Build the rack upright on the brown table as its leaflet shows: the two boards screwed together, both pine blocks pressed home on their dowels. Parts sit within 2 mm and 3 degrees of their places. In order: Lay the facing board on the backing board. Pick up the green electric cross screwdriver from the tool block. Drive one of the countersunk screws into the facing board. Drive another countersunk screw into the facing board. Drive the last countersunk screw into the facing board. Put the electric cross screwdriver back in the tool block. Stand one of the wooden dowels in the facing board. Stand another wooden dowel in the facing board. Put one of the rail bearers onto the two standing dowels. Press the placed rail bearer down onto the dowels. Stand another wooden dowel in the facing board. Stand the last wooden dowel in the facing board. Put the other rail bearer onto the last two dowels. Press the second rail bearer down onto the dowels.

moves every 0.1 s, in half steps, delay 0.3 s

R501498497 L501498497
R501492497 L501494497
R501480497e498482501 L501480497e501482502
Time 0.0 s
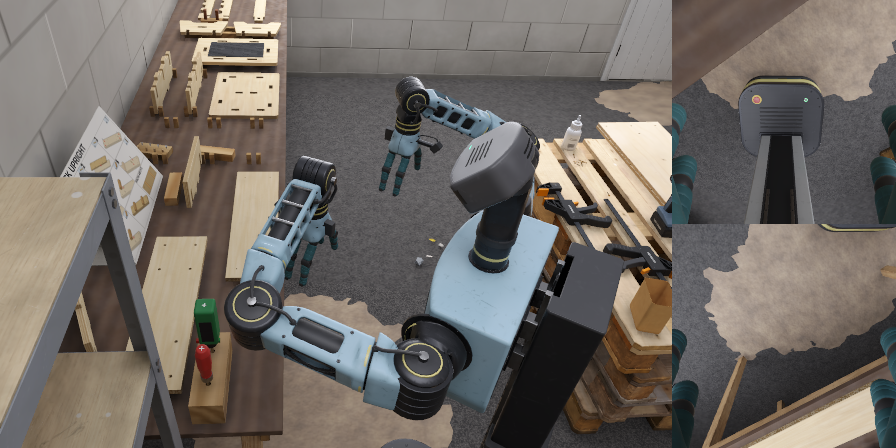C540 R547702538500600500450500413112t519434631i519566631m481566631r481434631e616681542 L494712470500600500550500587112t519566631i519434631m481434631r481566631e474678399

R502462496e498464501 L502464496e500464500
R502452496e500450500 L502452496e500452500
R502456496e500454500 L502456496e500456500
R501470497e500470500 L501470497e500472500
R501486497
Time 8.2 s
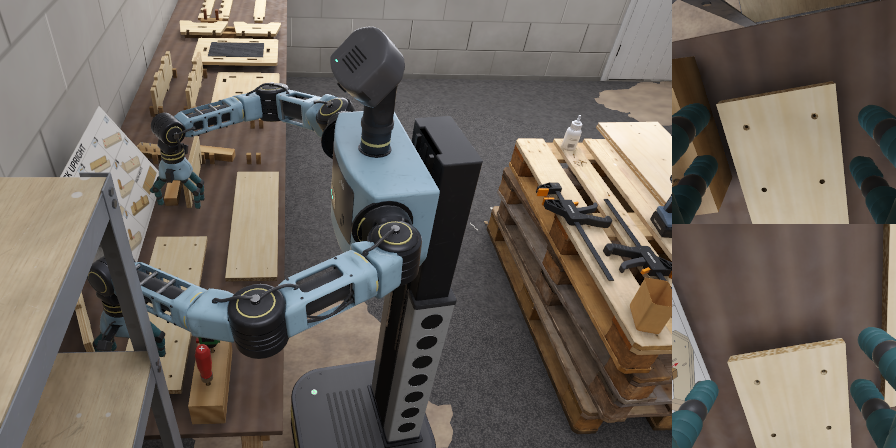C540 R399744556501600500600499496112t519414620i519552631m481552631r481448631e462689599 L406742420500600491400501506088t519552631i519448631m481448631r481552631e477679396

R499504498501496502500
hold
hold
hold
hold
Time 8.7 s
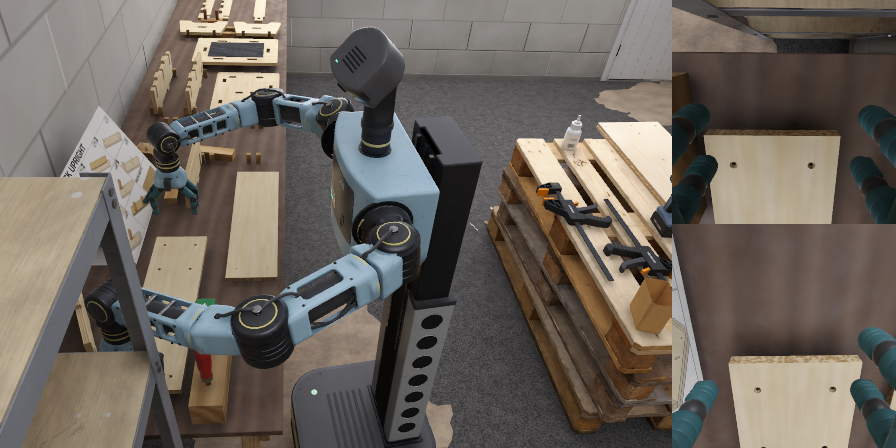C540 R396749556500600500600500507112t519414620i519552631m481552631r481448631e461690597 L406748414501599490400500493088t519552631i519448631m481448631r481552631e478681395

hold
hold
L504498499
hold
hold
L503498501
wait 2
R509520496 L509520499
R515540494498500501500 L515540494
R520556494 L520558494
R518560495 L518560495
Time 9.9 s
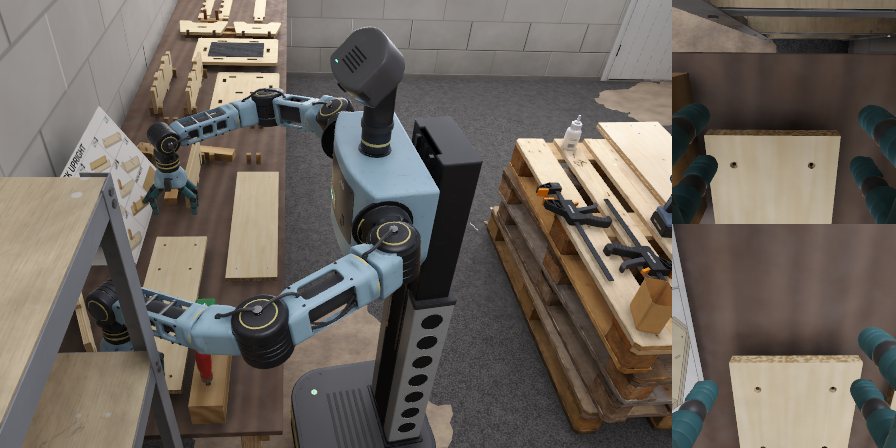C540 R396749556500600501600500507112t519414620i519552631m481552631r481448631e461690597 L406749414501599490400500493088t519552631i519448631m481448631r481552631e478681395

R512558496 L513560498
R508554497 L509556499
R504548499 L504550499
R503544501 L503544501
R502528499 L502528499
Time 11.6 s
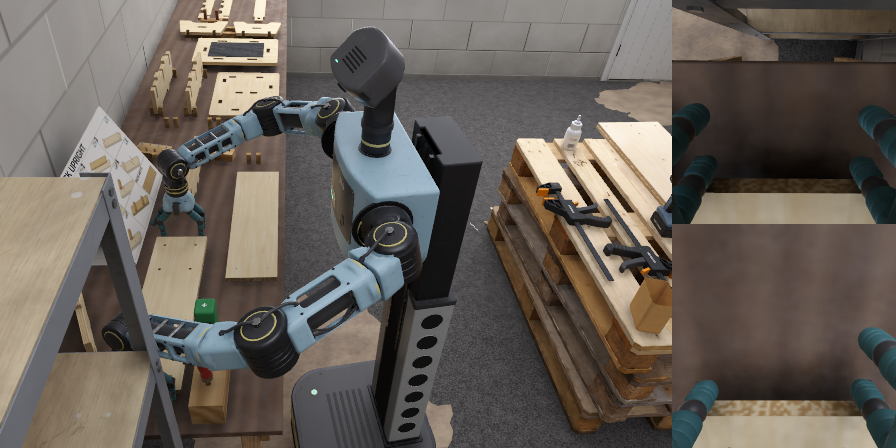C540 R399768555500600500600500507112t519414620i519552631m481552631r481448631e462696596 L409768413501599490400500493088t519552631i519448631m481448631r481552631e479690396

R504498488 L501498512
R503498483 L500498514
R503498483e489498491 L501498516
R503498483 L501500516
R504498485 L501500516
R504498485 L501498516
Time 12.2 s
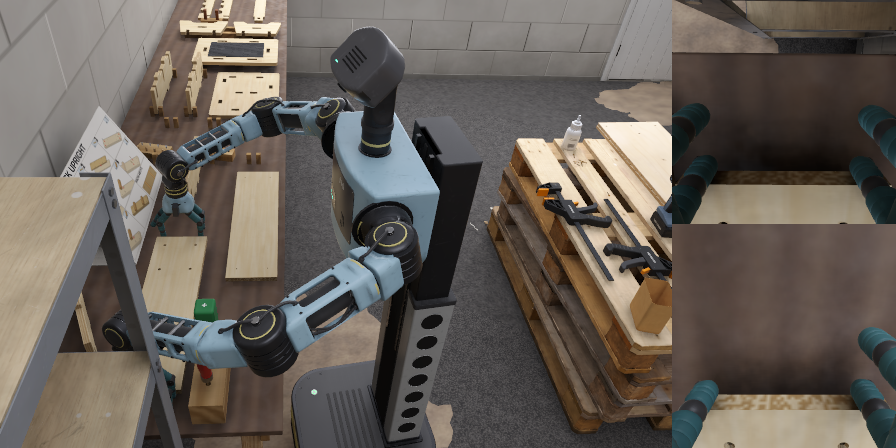C540 R399768552500600500600500507112t519414620i519552631m481552631r481448631e461696595 L409768415501599490400500493088t519552631i519448631m481448631r481552631e478690397

Rm500498499r500501499
R504488488r500502499 L502488513
R504478488 L502480513
R504470488r500503499 L502470513m500500499
R505468487r500503500 L502468513r500500499
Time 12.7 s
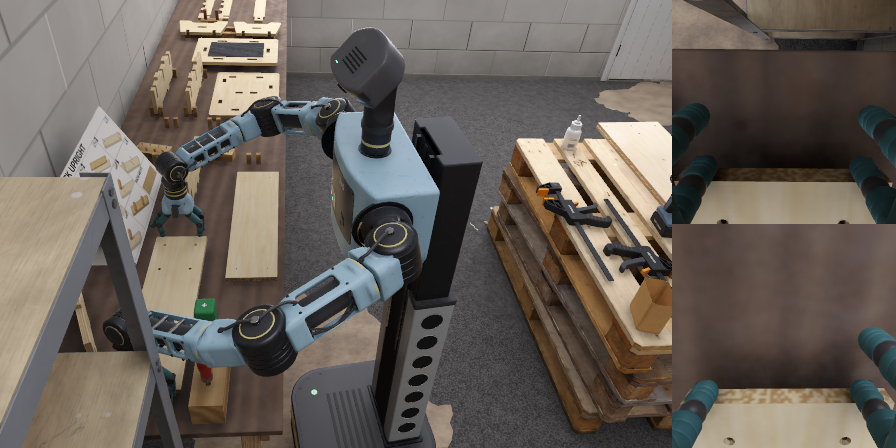C540 R399768552500600501600500507112t519414620i519552631m481551631r481448631e461696595 L409767415501599489400500493088t519552631i519448631m481448631r481552631e478690397

R505476487 L502474513
L502484513
hold
R503494486
hold
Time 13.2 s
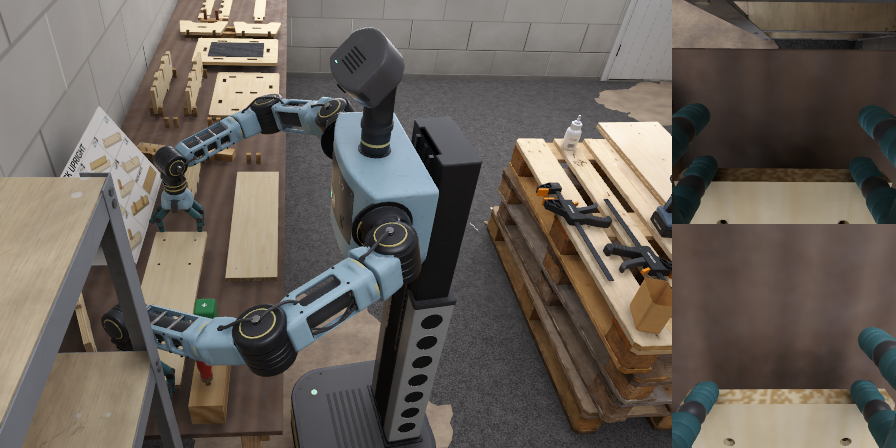C540 R399763552500600501600500507112t519414620i519552631m481552630r481449630e461694596 L409763416501599489400500493088t519552631i519448631m481448631r481552631e478688396

R504490488 L500492514
R502478496 L500480524
R501464509 L499464537r500501500
R501450519 L499450547
R501444526 L499444554m500500501
R499442527 L497440556
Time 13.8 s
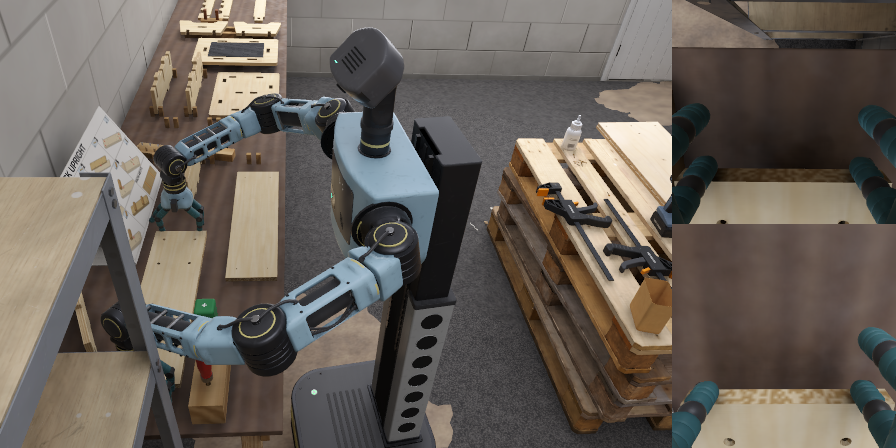C540 R399762553500600501600500507112t519414620i519552631m481552630r481449630e462693597 L409762416501599489400500493088t519552631i519448631m481448631r481552631e478687396

R499442527 L498442557r500501500
R499442527 L498442557
R502444530 L499444559
R499446534 L499446562m500499499
R499450537 L498448564
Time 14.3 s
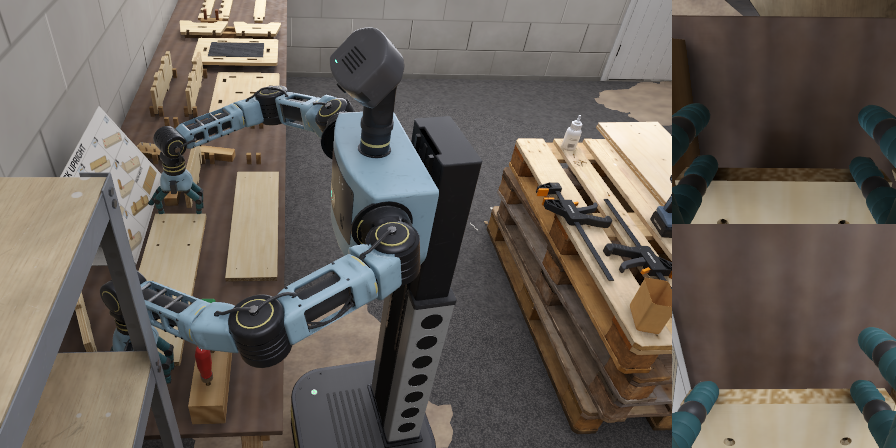C540 R398751561499600501600500507112t519414620i519552631m481552630r481449630e465689601 L408751425501599489400500493088t519552631i519448631m481448632r481552631e476683398

R500456542 L499454569
R501458543 L498458572
R500464546 L498464574
R499468547 L499468576
R500474549 L500474578
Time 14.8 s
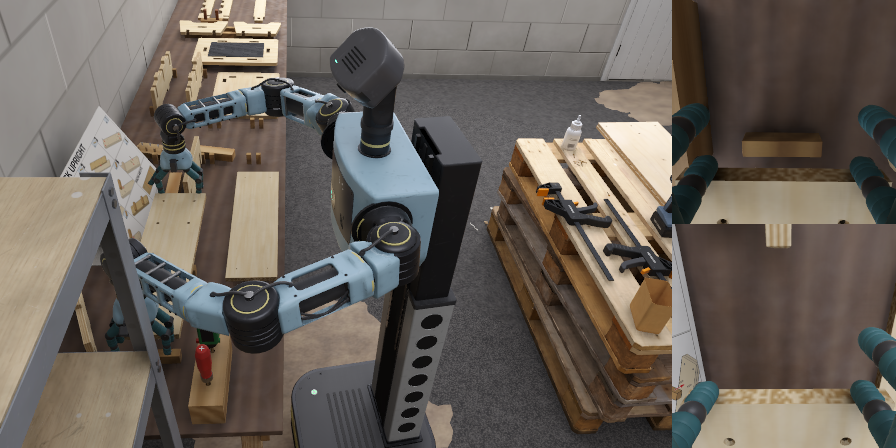C540 R397741572500600501600500507112t519414620i519552631m481552630r481449630e468684605 L407741436501599489400500493088t519552631i519448631m481448631r481552631e472679403

R499478552 L500478578
R502482552 L501482579
R503484554 L504484580
R507486553 L508486582
R512488553 L512486581
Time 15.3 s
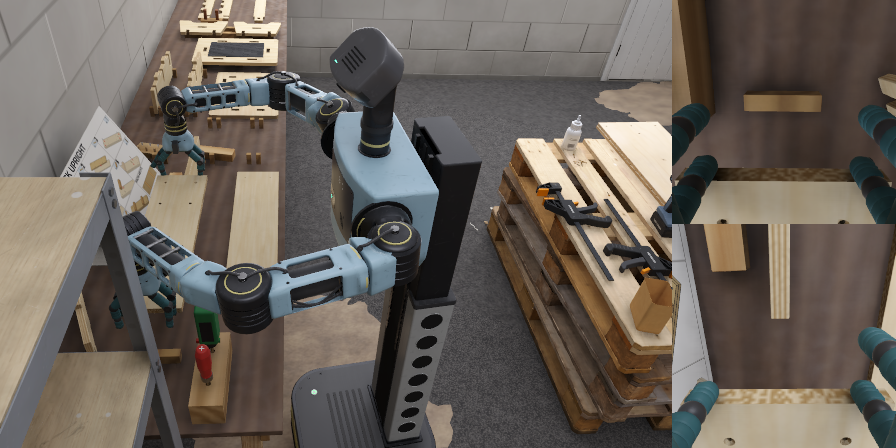C540 R397736586500600500600500507112t519414620i519552631m481552630r481449630e471682608 L406736449501599488400500493088t519552631i519448631m481448631r481552631e468677412

R518490551 L518488580
R522492550 L525490578
R527492550 L529492577
R530494547 L532494575
R535496544 L537496572
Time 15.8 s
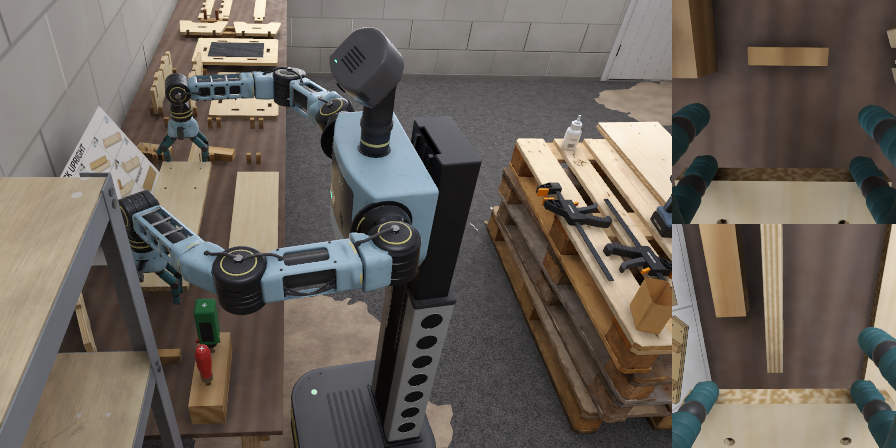C540 R398735600500600500600500507112t519414620i519552631m481552630r481449630e476680611 L408735464501599488400500493088t519552631i519448631m481448631r481552631e466677420

R538498542 L540496569
R544498540 L547498568504498499500
R545498537 L548498566
R548500538 L550500565
R547502536 L549500564
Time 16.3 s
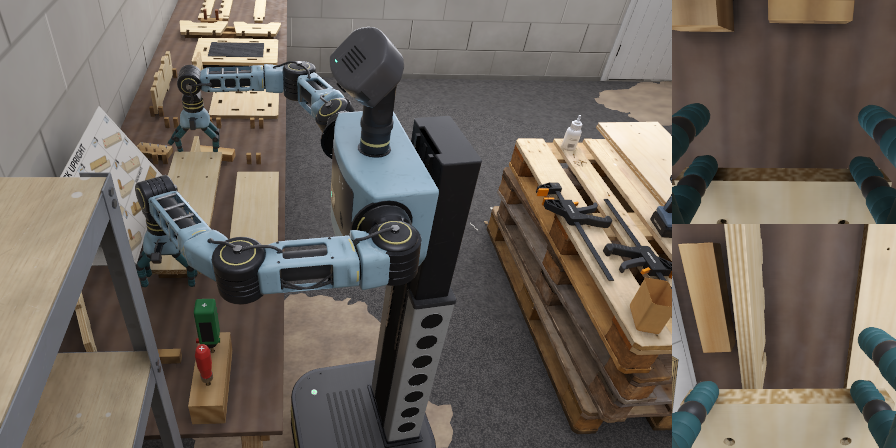C540 R405735613500600501600500507112t519414620i519552631m481552630r481449630e483676615 L414735477500599488400500493088t519552631i519448631m481448631r481552631e465677425

R547502536m500500501r500500501 L549500564
R547502536m500500502r500500502 L549500564
R548502535 L550502562
R550506534m500499502r500501502 L550506562
R549510532m500499501r500502501 L551510560
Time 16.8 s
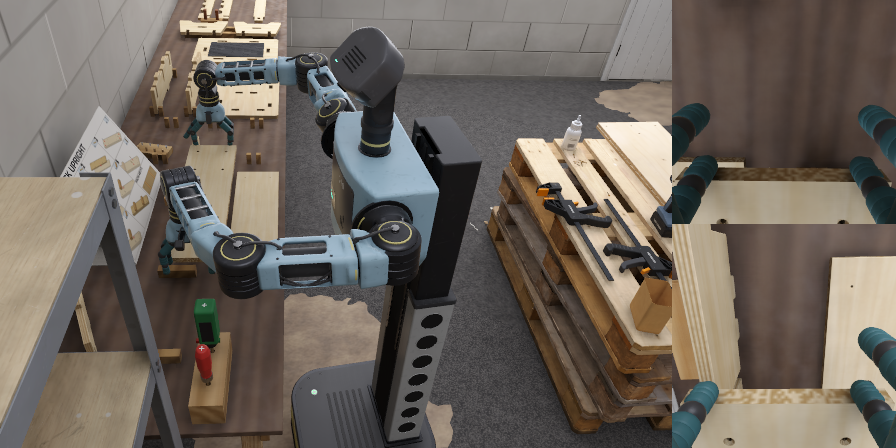C540 R414736625500600501600500507112t519414620i519552631m481552631r481448631e492671617 L424736488501599489400500493088t519552631i519448631m481448631r481552631e465678430

R549516529m500500499r500502500 L551514557
R550522526 L552518554
R549526522 L552524551
R549530518 L552530547
R546536514 L551534542
